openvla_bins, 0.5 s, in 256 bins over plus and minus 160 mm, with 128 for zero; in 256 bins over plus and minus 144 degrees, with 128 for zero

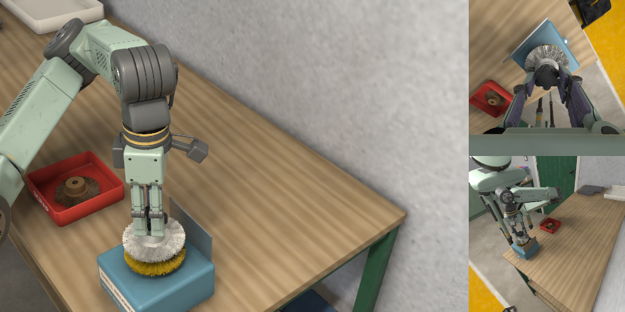R -128 90 845, -5 80 60, 0 60 -80, 41. Base. Camera 1610, 4 -80 -60

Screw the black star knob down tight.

128 128 128 125 172 162 76 128 128 128
